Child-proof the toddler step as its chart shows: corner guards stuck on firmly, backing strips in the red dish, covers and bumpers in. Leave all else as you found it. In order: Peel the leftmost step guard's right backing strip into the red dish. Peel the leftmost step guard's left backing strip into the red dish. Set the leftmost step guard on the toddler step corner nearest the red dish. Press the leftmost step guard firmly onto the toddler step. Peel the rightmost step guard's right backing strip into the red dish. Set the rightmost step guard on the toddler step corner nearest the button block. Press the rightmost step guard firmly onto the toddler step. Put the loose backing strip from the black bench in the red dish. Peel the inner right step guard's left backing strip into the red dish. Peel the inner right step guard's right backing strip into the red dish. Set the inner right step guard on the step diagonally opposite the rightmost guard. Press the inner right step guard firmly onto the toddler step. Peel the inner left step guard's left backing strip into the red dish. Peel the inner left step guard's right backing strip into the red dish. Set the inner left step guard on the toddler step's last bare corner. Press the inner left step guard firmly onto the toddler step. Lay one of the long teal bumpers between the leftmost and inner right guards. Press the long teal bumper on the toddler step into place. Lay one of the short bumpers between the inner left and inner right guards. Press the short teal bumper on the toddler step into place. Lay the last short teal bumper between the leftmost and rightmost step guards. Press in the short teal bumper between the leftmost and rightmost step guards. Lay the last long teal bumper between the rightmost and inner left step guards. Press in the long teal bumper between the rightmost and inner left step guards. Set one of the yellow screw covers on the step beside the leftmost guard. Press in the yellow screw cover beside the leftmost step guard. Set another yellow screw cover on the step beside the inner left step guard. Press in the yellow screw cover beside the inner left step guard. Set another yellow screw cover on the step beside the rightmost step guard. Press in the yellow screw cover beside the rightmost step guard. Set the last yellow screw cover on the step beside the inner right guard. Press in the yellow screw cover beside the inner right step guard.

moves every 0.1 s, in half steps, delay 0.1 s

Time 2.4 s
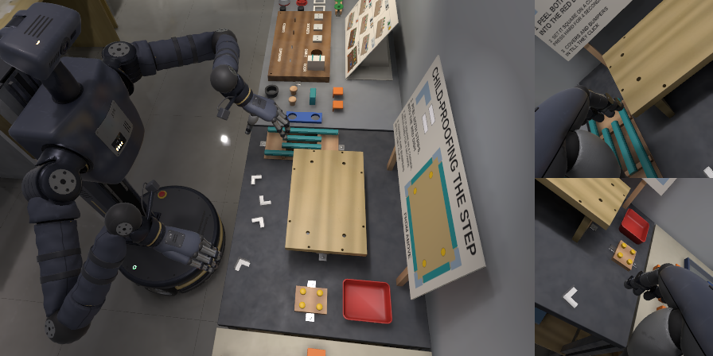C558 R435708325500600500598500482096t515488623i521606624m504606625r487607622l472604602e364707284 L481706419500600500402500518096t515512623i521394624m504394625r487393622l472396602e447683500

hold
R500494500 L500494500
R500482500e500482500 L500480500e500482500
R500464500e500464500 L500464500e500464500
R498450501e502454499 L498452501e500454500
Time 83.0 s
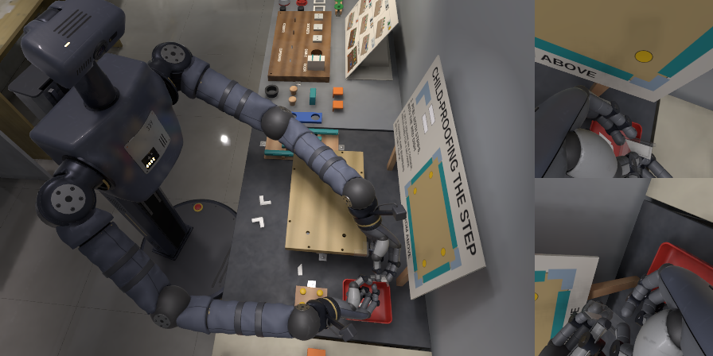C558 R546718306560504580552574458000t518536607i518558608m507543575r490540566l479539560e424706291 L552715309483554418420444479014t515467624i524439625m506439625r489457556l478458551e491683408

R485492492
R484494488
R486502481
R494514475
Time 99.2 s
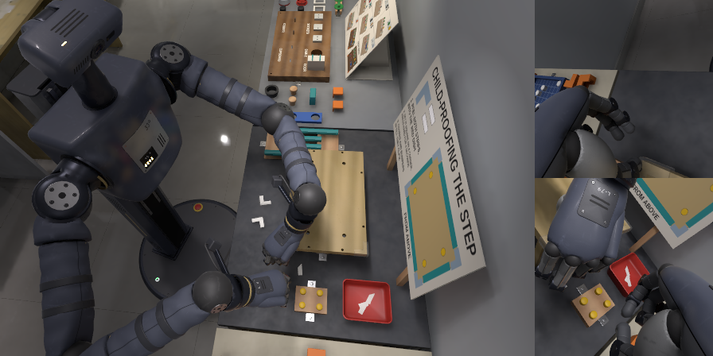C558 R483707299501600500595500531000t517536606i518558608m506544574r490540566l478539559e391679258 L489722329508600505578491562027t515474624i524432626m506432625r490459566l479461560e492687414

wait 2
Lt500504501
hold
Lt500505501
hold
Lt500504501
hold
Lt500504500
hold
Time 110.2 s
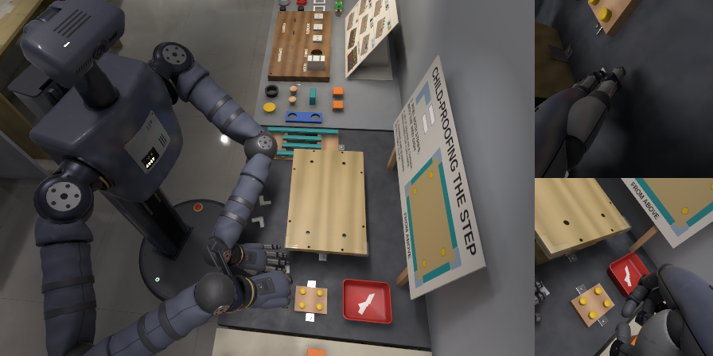C558 R484707299500600500595500531000t517536606i518558608m506544574r490540566l478539559e391679258 L465756332481594528402479506032t556396575i527355596m504345600r482355597l460378585e478693395

L491506511502510506500i500504504m501507508
L491506511502510506500
L489506512500510506500m502507508
L489506512500508506500m502508508
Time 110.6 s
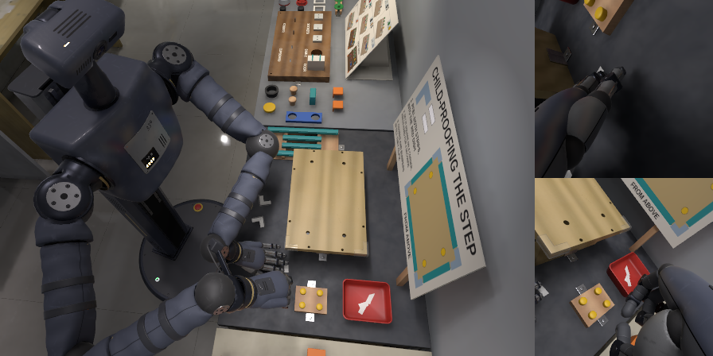C558 R484707299500600500595500531000t517536606i518558608m506544574r490540566l478539559e391679258 L464756334483594530403479512031t556396575i526356597m504346601r482355597l460378585e479692396

L491506513502508506500
L493506512502510506500
L491506511502510506500m502507507
L491506511502508508500
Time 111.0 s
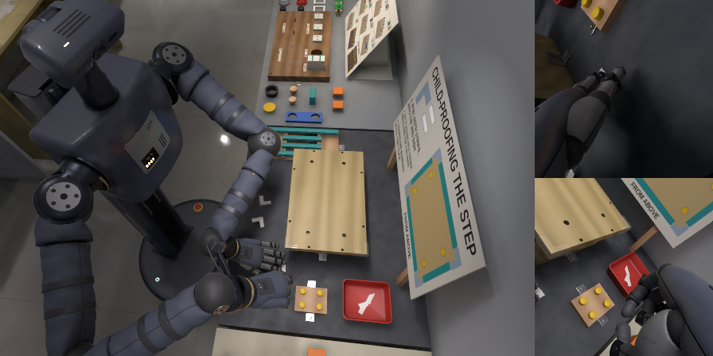C558 R484707299500600500595500531000t517536606i518558608m506544574r490540566l478539559e391679258 L463756336486594530404480518030t556396575i526357597m504347602r482355597l460378585e481692398

L491506511502510508500m503507507
L493506512502510506500
L491506513502510506500
L491506511502510506500
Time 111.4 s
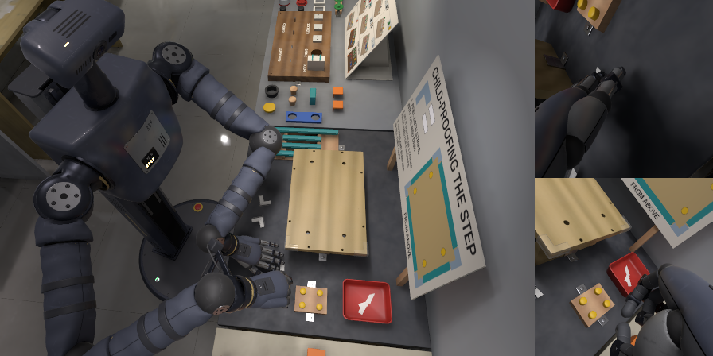C558 R484707299500600500595500531000t517536606i518558608m506544574r490540566l478539559e391679258 L463756338488594531405480525029t556396575i527357597m504347602r482355597l460378585e482692399

L491506511502510506500i501501502m503507508
L493506511502508506500
L493506511502508508500m503506507
L494506508502506508500i501501501
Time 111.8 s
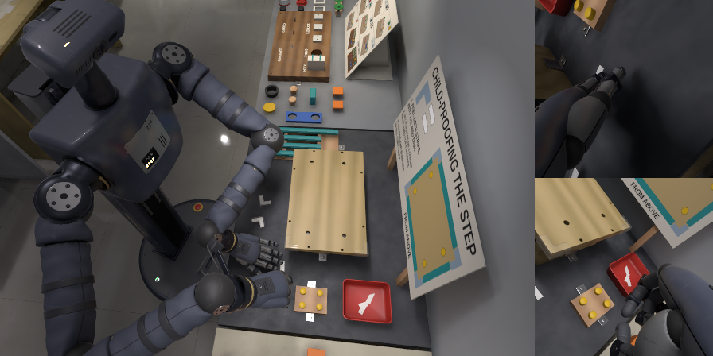C558 R484707299500600500595500531000t517536606i518558608m506544574r490540566l478539559e391679258 L462756340490594532407480530030t556396575i527356597m504347602r482355597l460378585e483692401

L494506506502504506500i501502502m503506507
Lm503506507
Li500501501m503507508
Li500502501m503509509
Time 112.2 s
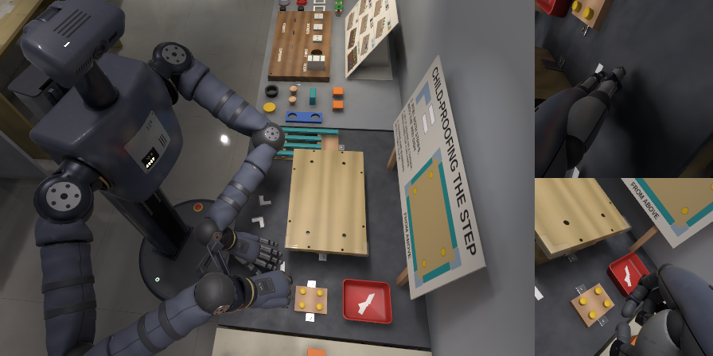C558 R484707299500600500595500531000t517536606i518558608m506544574r490540566l478539559e391679258 L462756340490594532408479532031t556396575i527356596m504346602r482355597l460378585e484692402

L495506504502502506500i500502502m503510510
L494506506502506506500
L491504511502510506500i500502503m503507507
L491506513502510508500i500502502
L493506512504510507500m504506505
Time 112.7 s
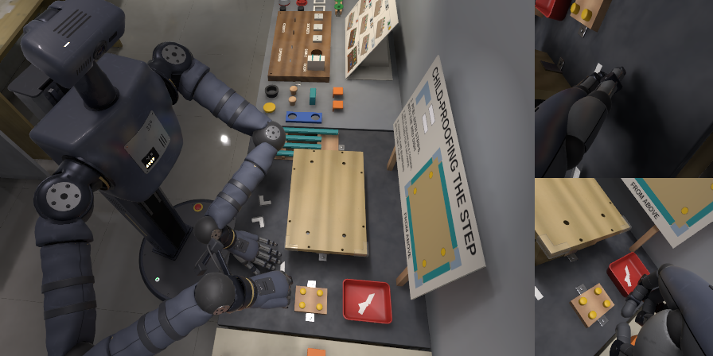C558 R484707299500600500595500531000t517536606i518558608m506544574r490540566l478539559e391679258 L461756341492594532409479536030t556396575i527357597m504347603r482355597l460378585e484692403

L493506511504510505500
L493506511502510506500
L493506511502510506500m503508507
L493506511504510505500m503508508
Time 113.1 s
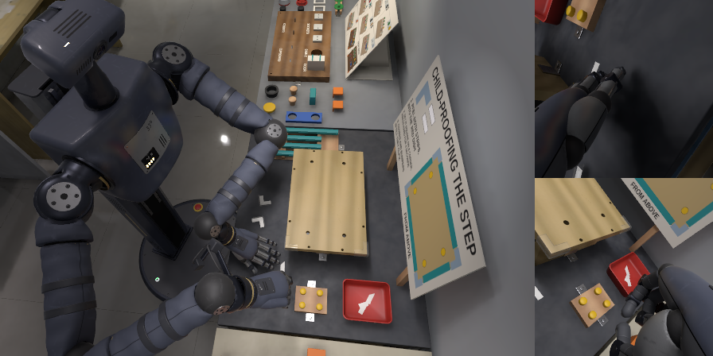C558 R484707299500600500595500531000t517536606i518558608m506544574r490540566l478539559e391679258 L461756343493594533412479542030t556396575i526357597m504347601r482355597l460378585e485691405

L493506511504510505500
L493506512502512506500i501502503
L493506512502512506500
L491506513504510505500i501502502m504508508
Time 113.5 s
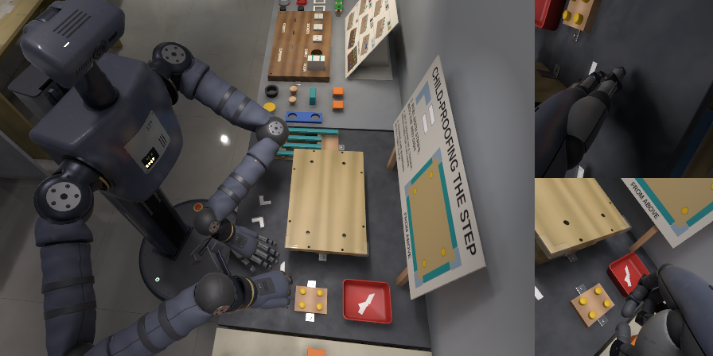C558 R484707299500600500595500531000t517536606i518558608m506544574r490540566l478539559e391679258 L460756345496594533415479548030t556396575i526357597m504347602r482355597l460378585e487691406

L491506511504510505500
L493506511504510505500i501502502m504508508
L493506511504510505500m504508509
L493506511504510505500
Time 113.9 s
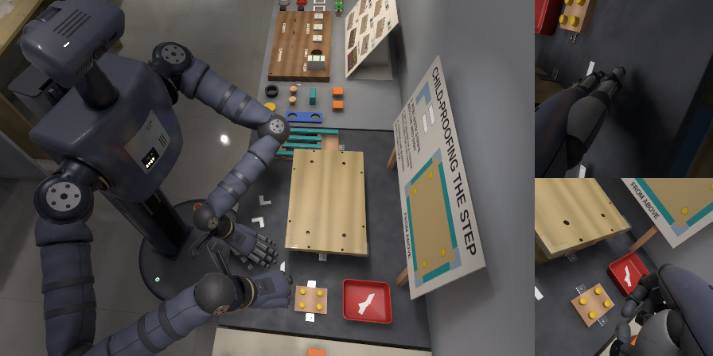C558 R484707299500600500595500531000t517536606i518558608m506544574r490540566l478539559e391679258 L460756347498594534418479553030t556396575i526357597m504348602r482355597l460378585e488690408

L495506512504512505500m504507508
L493506512504512505500i501501502m504506507
L493506511504510507500
L493506511504510507500
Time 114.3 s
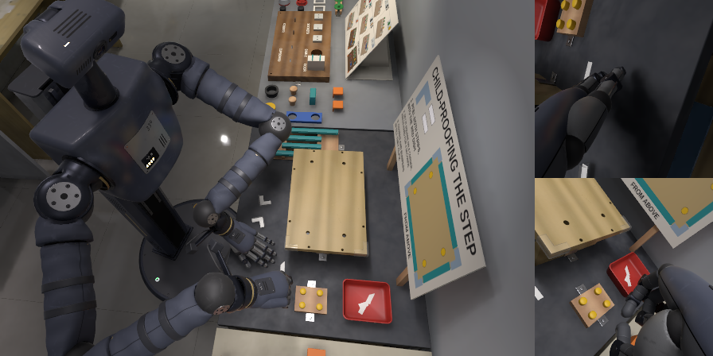C558 R484707299500600500595500531000t517536606i518558608m506544574r490540566l478539559e391679258 L459756349501594534422480559031t556396575i527356597m504346602r482355597l460378585e489690409

L495504510504512505500i502501501
L495506510504512505500i502502502m505508508
L495506510504512505500
L493506511504512505500i501501500
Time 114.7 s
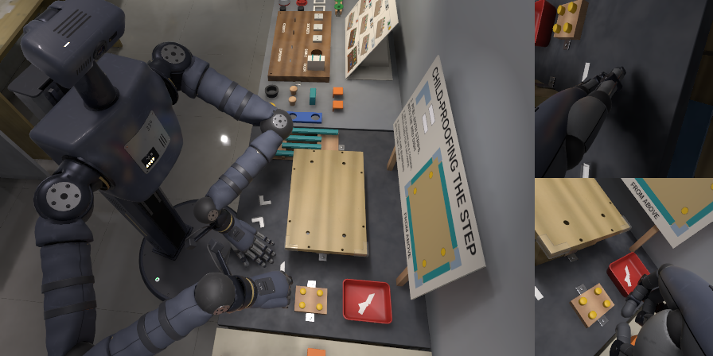C558 R484707299500600500595500531000t517536606i518558608m506544574r490540566l478539559e391679258 L459756350502594534426479564030t556396575i527357598m504347602r482355597l460378585e490689411

L493506511504510505500m505505505
L495506512504510505500m505505505
L495506512506512505500
L495506510506512505500i502500498m504505505
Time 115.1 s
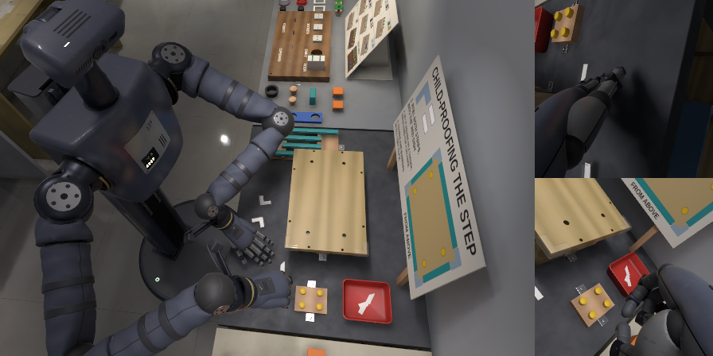C558 R484707299500600500595500531000t517536606i518558608m506544574r490540566l478539559e391679258 L459756352505594533430480568029t556396575i527358599m505347603r482355597l460378585e491688413

L495506510504512505500i502500498
L495506510504512505500i502499497
L495506510506512505500i502498496m504505504
L495506510506510505500i502497494
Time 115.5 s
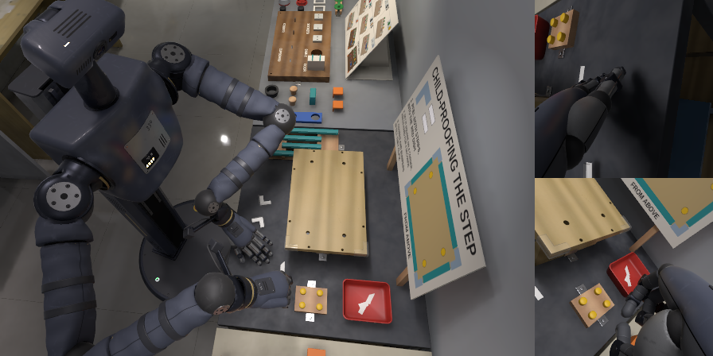C558 R484707299500600500595500531000t517536606i518558608m506544574r490540566l478539559e391679258 L459756353507594533435479573029t556396575i526358598m505347603r482355597l460378585e492687415

L495506510506510505500i502497494m503504504
L496504507504510505500i502497494
L495504506503506503500i502497493
Li502496492m504506506
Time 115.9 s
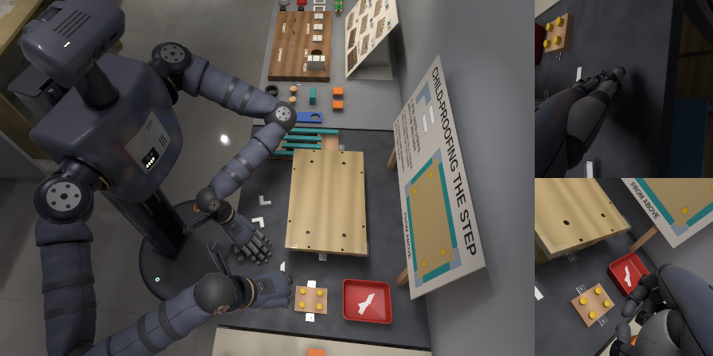C558 R484707299500600500595500531000t517536606i518558608m506544574r490540566l478539559e391679258 L459756354508594533439479576031t556396575i527355596m504347602r482355597l460378585e493687416

Li500498496
Li499502503
L497504503503504503500i498502504m504506507
L498506507503508503500i499503505m504505506
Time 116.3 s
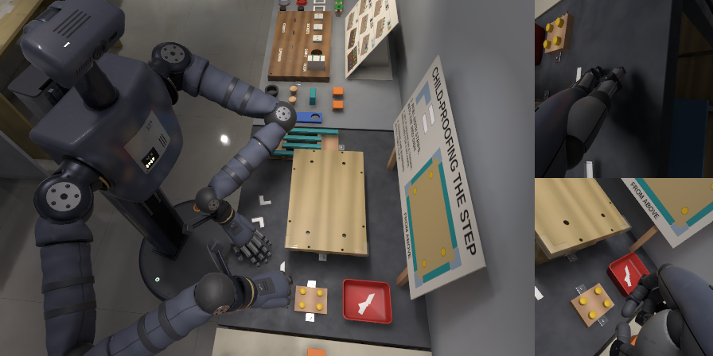C558 R484707299500600500595500531000t517536606i518558608m506544574r490540566l478539559e391679258 L459756354509594533440479577031t556396575i528354593m504347602r482355597l460378585e493687416

L497506509503510503500i499502504m504506507
L497504509505510503500m505506506
L496504507505512503500m505506507
L496504507503512503500i500502502
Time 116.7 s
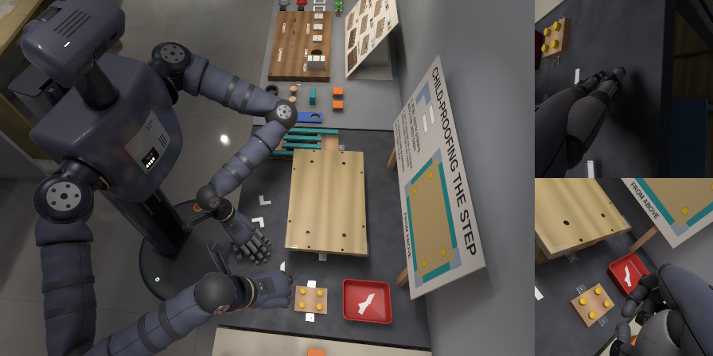C558 R484707299500600500595500531000t517536606i518558608m506544574r490540566l478539559e391679258 L459756355511594533444479580031t556396575i527355596m504347602r482355597l460378585e493686418

L497506509504512505500i500503503
L497506509504510505500m506505505
L497506509505510503500i501500499
L496506507505512503500i501500500
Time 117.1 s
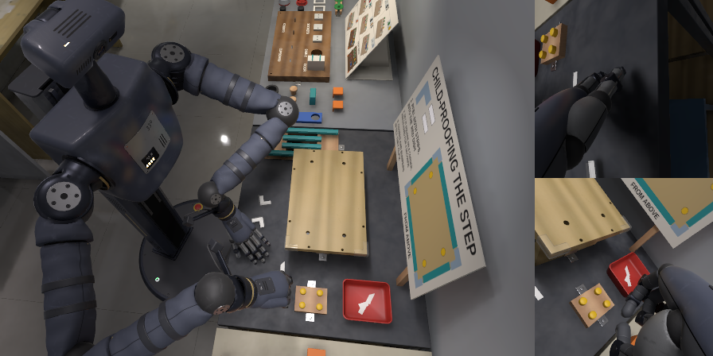C558 R484707299500600500595500531000t517536606i518558608m506544574r490540566l478539559e391679258 L459756357512594531449479583030t556396575i526357597m503346602r482355597l460378585e494685420

L496506507505512503500m506506506
L497504509505512503500
L497504509506512505500i502501501
L496506507504512505500m506506506
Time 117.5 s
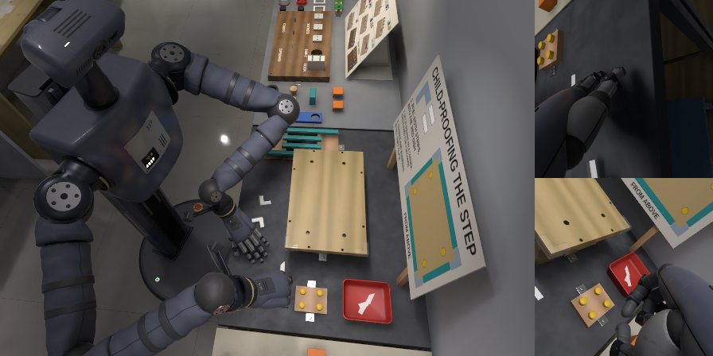C558 R484707299500600500595500531000t517536606i518558608m506544574r490540566l478539559e391679258 L459756358515594531455479587030t556396575i526356596m504347602r482355597l460378585e495684421

L496506507503512503500i501501501
L496506507505512503500
L496506507505512503500
L496506507505512503500m507505506
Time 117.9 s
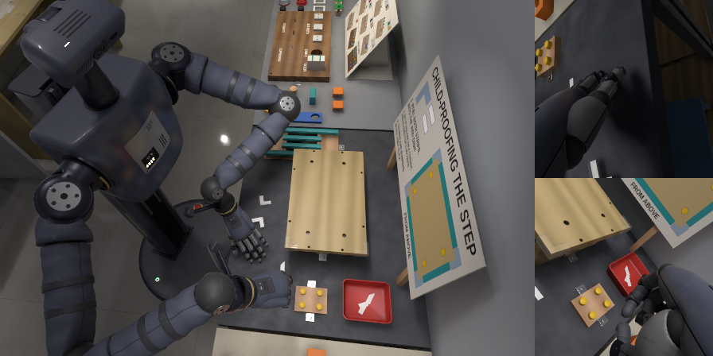C558 R484707299500600500595500531000t517536606i518558608m506544574r490540566l478539559e391679258 L459756359517594529461479590030t556396575i527356596m504347602r482355597l460378585e496683423

L496506507505512503500
L498504507505512503500i501501501
L498506507506512505500m507505504
L498506507506512505500m507506505
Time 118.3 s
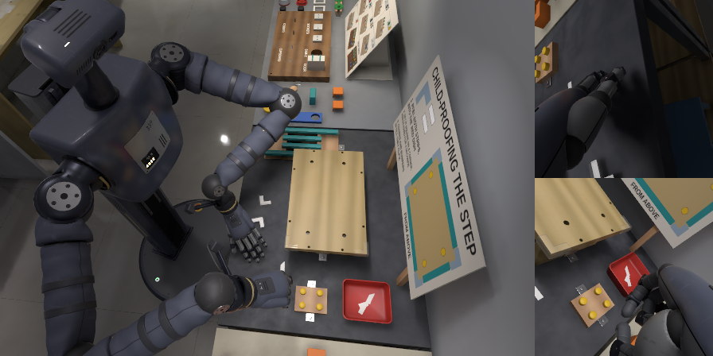C558 R484707299500600500595500531000t517536606i518558608m506544574r490540566l478539559e391679258 L460756359519594528467479592030t556396575i527357597m504347602r482355597l460378585e497682424

L496504507505512503500i500501501m507505504
L496504507507512502500m507506506
L498506507507512502500m506506506
L498506507505512503500i500501501
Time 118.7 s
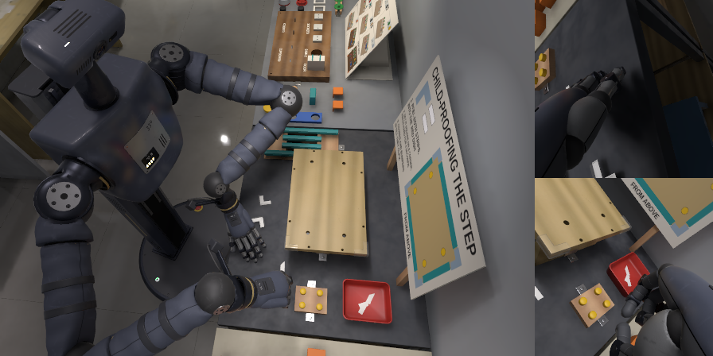C558 R484707299500600500595500531000t517536606i518558608m506544574r490540566l478539559e391679258 L460756360521594527473479594030t556396575i527357597m505347602r482355597l460378585e497680426

L496506507505512503500m506506506
L498506507505512503500i500501502
L498506507505512503500
L497506505505512503500i501501501
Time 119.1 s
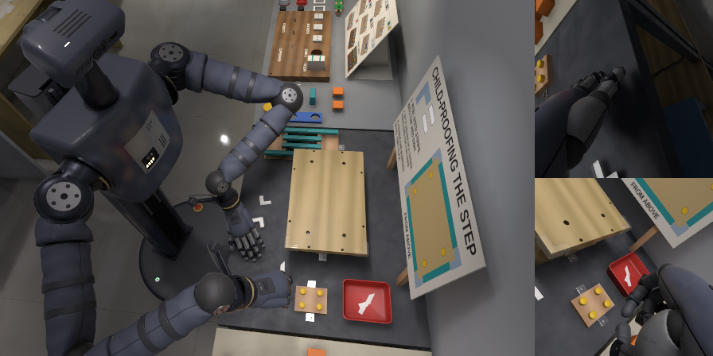C558 R484707299500600500595500531000t517536606i518558608m506544574r490540566l478539559e391679258 L460756361522594526479479595030t556396575i526357597m505347602r482355597l460378585e498680427

L497506505507512502500i501500500
L496506507507512502500
L496506507505512503500i502501501
L495506506505512503500i502501500
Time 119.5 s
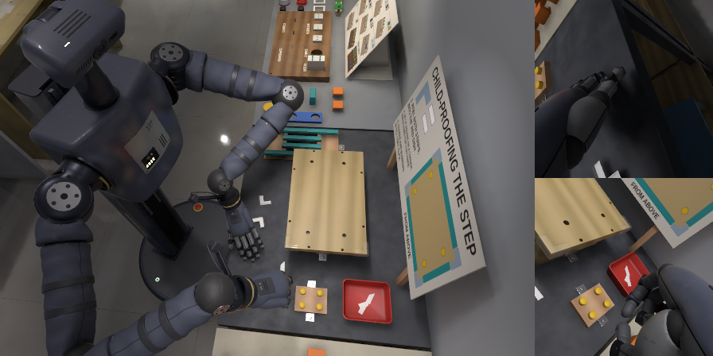C558 R484707299500600500595500531000t517536606i518558608m506544574r490540566l478539559e391679258 L461756361524594524485479597030t556396575i526356597m504348603r482355597l460378585e498678429

hold
Li501501500
L497506503506504500500i500502502
hold
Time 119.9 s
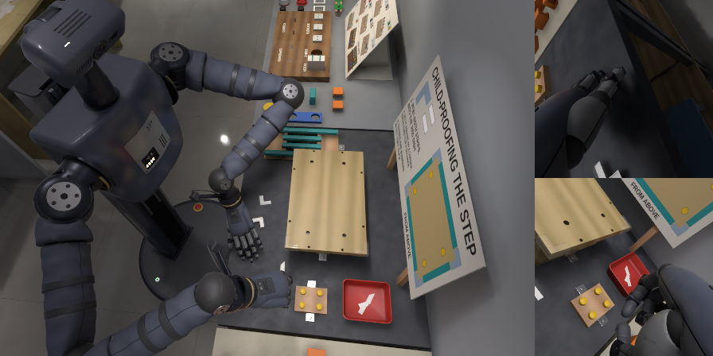C558 R484707299500600500595500531000t517536606i518558608m506544574r490540566l478539559e391679258 L461756361524594523488479597029t556396575i528357597m504348603r482355597l460378585e499678430

Lm507505505
L495496506
L497484505i499501502
L516472510i499499500m505504504
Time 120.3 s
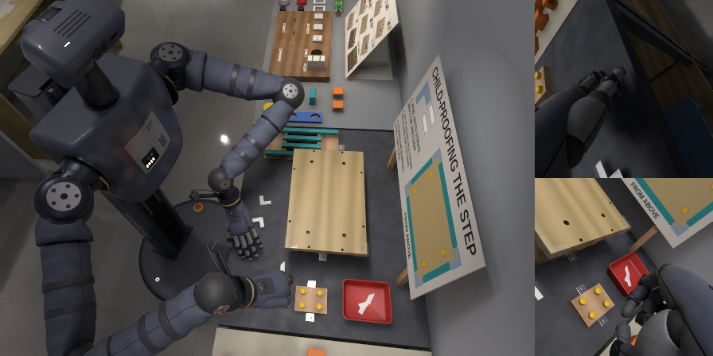C558 R484707299500600500595500531000t517536606i518558608m506544574r490540566l478539559e391679258 L460755362525594524489478597028t556396575i527359598m508349604r482355597l460378585e499678430

L545462516i500498498m503502502
L561460521m495496496
L559464522i500499499m494495495
L540476515m494495495
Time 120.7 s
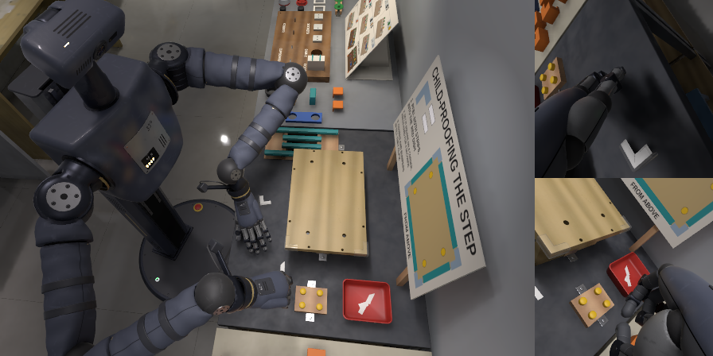C558 R484707299500600500595500531000t517536606i518558608m506544574r490540566l478539559e391679258 L470747365525594525490477597028t556396575i527357597m509350606r482355597l460378585e501670436

L516490505
hold
L500500500
Le501494498
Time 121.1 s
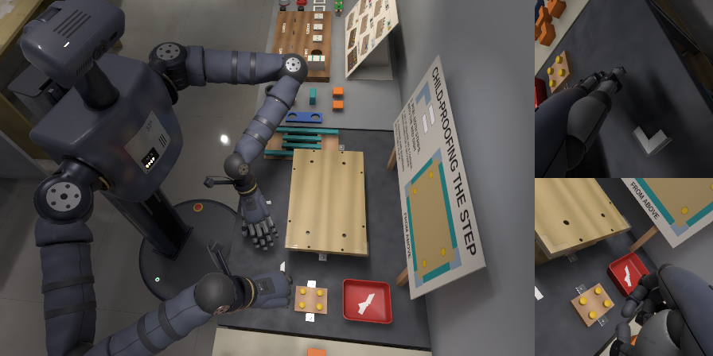C558 R484707298500600500595500531000t517536606i518558608m506544574r490540566l478539559e391679258 L473745367525594525490477597030t556396575i527356597m505347602r482355597l460378585e502666441

L498500492500490500500
L494502479501476502500
L490502461501458502500
L487502445500440500500e487534416
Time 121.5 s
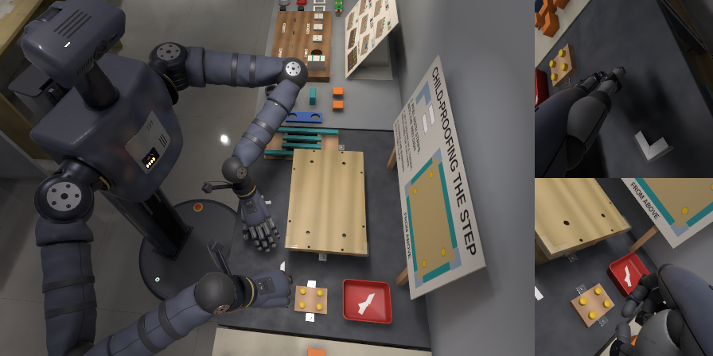C558 R484707299500600500595500531000t517536606i518558608m506544574r490540566l478539559e391679258 L472745364521594528478476595030t556396575i527356597m505347602r482355597l460378585e502667438

L486502435500428500500e478538402
L485504431501424502500e469542401
L483506432502424501500e462542405
L484504434502424499500e455542409
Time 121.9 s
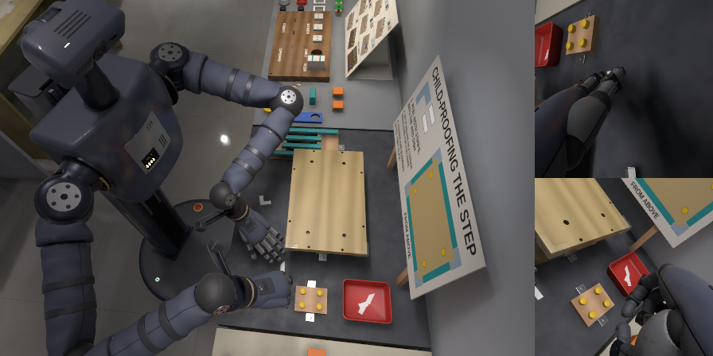C558 R484707298500600500595500531000t517536606i518558608m506544574r490540566l478539559e391679258 L469746351502594535434475571030t556396575i527356597m505347602r482355597l460378585e497675419

L486504433500422500500e451546421
L488508435500422500500e441560430
L489510436500424500500
L490514440500426500500e441524430
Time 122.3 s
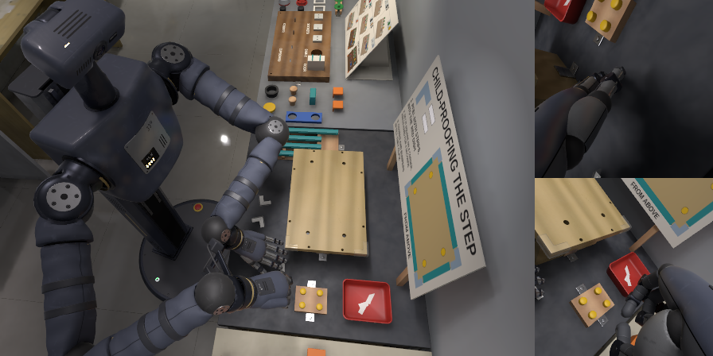C558 R484707299500600500595500531000t517536606i518558608m506544574r490540566l478539559e391679258 L465747336482593532406474523030t556396575i527356597m505347602r482355597l460378585e487686401

L497516449500438500500e453506441
L504518459500454500500
L506514477500472500500
L504506493
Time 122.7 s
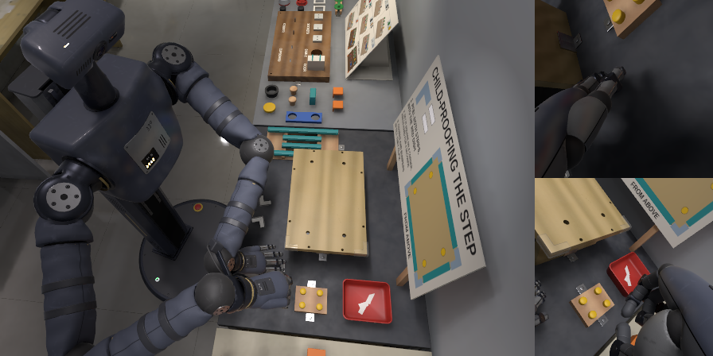C558 R484707298500600500595500531000t517536606i518558608m506544574r490540566l478539559e391679258 L464751326470593523405473483030t556396575i527356597m505347602r482355597l460378585e476689389

hold
L500500500
hold
L500506500
